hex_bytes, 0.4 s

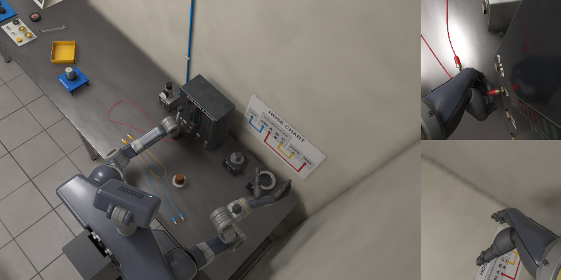R 334 1069 434, 35 -17 92, 93 0 -36, 96, tips 15 -12 123, 21 106 124, 4 106 125, -13 107 122, -28 104 102. L 36 1577 865, 73 68 -1, 60 -64 -48, 2, tips 16 -34 106, 19 -57 108, 6 -45 63, -10 -43 56, -22 -42 50. Base. Camera 1607, 9 88 47, 99 -10 0

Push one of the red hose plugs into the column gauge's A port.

80080080080080080000080080080080080080080080080080080080080080080081B806804800800800FFF80A7B27BF81584E7B5800800800800800800800800800800800800
